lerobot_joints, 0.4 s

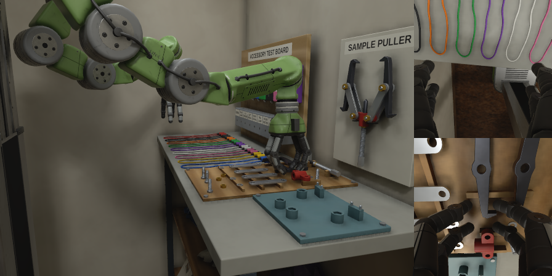R joints -12 33 15 52 130 126 151, 615 -109 21, -1 -10 -100, 100 -8 0, 27, tips 18 -21 147, 18 21 147, -18 21 147, -18 -21 147. L joints 27 -37 91 61 63 -152 126, 393 356 119, 0 0 -100, 0 -100 0, 126, tips 18 74 147, 18 -74 147, -18 -74 147, -18 74 147. Torso joints 766. Base. Camera 153 -828 259, 30 94 -18, 95 -31 -1
{"right_j1.pos": -11.9, "right_j2.pos": 32.5, "right_j3.pos": 15.1, "right_j4.pos": 52.3, "right_j5.pos": 129.8, "right_j6.pos": 126.4, "right_j7.pos": 150.6, "right_grip.pos": 21, "right_thumb_x.pos": 18.4, "right_thumb_y.pos": -21.4, "right_thumb_z.pos": 146.6, "right_index_x.pos": 18.4, "right_index_y.pos": 21.3, "right_index_z.pos": 146.8, "right_middle_x.pos": -18.4, "right_middle_y.pos": 21.3, "right_middle_z.pos": 146.8, "right_ring_x.pos": -18.4, "right_ring_y.pos": -21.5, "right_ring_z.pos": 146.5, "left_j1.pos": 26.8, "left_j2.pos": -37.0, "left_j3.pos": 90.5, "left_j4.pos": 60.8, "left_j5.pos": 63.3, "left_j6.pos": -151.8, "left_j7.pos": 126.5, "left_grip.pos": 100, "left_thumb_x.pos": 18.4, "left_thumb_y.pos": 74.0, "left_thumb_z.pos": 146.6, "left_index_x.pos": 18.4, "left_index_y.pos": -74.1, "left_index_z.pos": 146.5, "left_middle_x.pos": -18.4, "left_middle_y.pos": -74.1, "left_middle_z.pos": 146.5, "left_ring_x.pos": -18.4, "left_ring_y.pos": 74.1, "left_ring_z.pos": 146.5, "t1.pos": 765.7, "forward.pos": 0.0, "left.pos": 0.0, "turn_left.pos": 0.0}

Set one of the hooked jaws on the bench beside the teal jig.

{"right_j1.pos": -11.9, "right_j2.pos": 32.5, "right_j3.pos": 15.1, "right_j4.pos": 52.3, "right_j5.pos": 129.8, "right_j6.pos": 126.4, "right_j7.pos": 150.6, "right_grip.pos": 8, "right_thumb_x.pos": 18.4, "right_thumb_y.pos": -12.7, "right_thumb_z.pos": 146.6, "right_index_x.pos": 18.4, "right_index_y.pos": 12.1, "right_index_z.pos": 146.8, "right_middle_x.pos": -18.4, "right_middle_y.pos": 12.1, "right_middle_z.pos": 146.8, "right_ring_x.pos": -18.4, "right_ring_y.pos": -13.3, "right_ring_z.pos": 146.6, "left_j1.pos": 26.8, "left_j2.pos": -37.0, "left_j3.pos": 90.5, "left_j4.pos": 60.8, "left_j5.pos": 63.3, "left_j6.pos": -151.8, "left_j7.pos": 126.5, "left_grip.pos": 100, "left_thumb_x.pos": 18.4, "left_thumb_y.pos": 74.0, "left_thumb_z.pos": 146.6, "left_index_x.pos": 18.4, "left_index_y.pos": -74.1, "left_index_z.pos": 146.5, "left_middle_x.pos": -18.4, "left_middle_y.pos": -74.1, "left_middle_z.pos": 146.5, "left_ring_x.pos": -18.4, "left_ring_y.pos": 74.1, "left_ring_z.pos": 146.5, "t1.pos": 765.7, "forward.pos": 0.0, "left.pos": 0.0, "turn_left.pos": 0.0}
